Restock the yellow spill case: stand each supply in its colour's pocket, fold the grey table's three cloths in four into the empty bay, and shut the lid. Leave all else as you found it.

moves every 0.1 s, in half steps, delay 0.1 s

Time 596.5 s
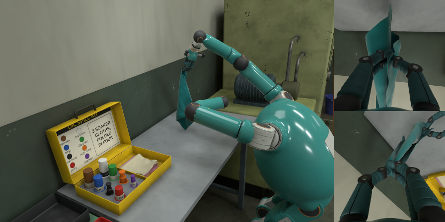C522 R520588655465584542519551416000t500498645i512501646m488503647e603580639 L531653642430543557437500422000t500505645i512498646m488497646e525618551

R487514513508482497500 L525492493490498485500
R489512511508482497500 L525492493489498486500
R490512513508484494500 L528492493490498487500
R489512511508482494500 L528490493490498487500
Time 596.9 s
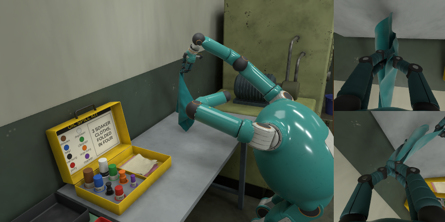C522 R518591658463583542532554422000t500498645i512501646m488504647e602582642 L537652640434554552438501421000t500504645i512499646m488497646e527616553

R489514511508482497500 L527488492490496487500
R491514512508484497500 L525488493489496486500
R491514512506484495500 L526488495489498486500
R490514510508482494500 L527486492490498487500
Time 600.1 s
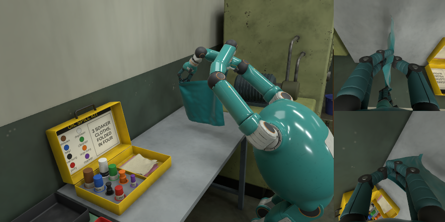C522 R514609666448579532585553508000t500499644i512501646m488504647e612592663 L569609631477596514447500415000t500503644i512500645m488496647e555585562

hold
hold
hold
hold
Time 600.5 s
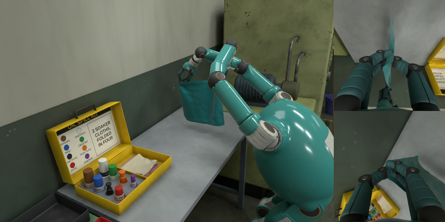C522 R514609666448579532585553508000t500499644i512501646m488504647e612592663 L569609631477596515447500415000t500503644i512500645m488496647e555585562

hold
hold
hold
hold
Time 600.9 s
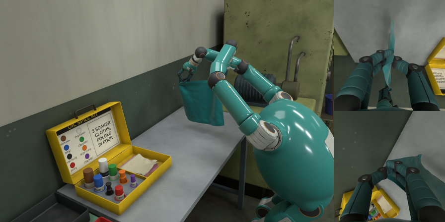C522 R514609666448579532585553508000t500499644i512501646m488504647e612592663 L569609631477596515447500415000t500503644i512500645m488496647e555585562

hold
hold
hold
hold
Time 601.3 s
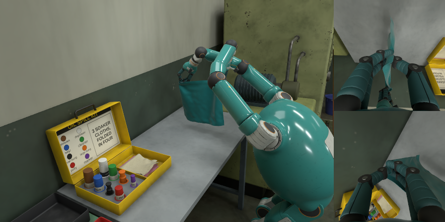C522 R514609666448579532585553508000t500499644i512501646m488504647e612592663 L569609631477596515447500415000t500503644i512500645m488496647e555585562

hold
hold
hold
hold
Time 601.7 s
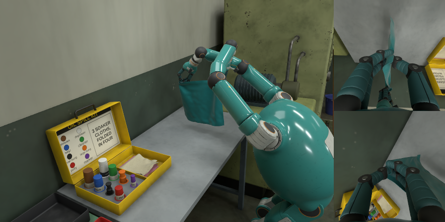C522 R514609666448579532585553508000t500499644i512501646m488504647e612592663 L569609631477596515447500415000t500503644i512500645m488496647e555585562

hold
hold
hold
hold
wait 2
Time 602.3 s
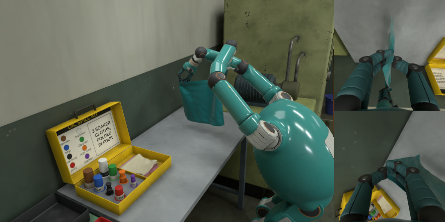C522 R514609666448579532585553508000t500499644i512501646m488504647e612592663 L569609631477596515447500415000t500503644i512500645m488496647e555585562

hold
hold
B498500500
B488500500
B473500500
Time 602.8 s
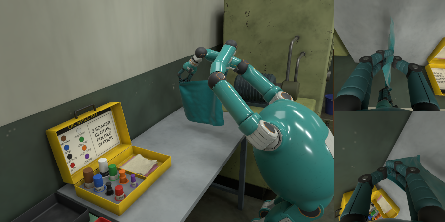C522 R515610666448579532585552508000t500499644i512501646m488504647e613592662 L570609631477596514447500415000t500503644i512500645m488496647e556585561

R509494495 B458500500
B449500500
B444500500
B446500501
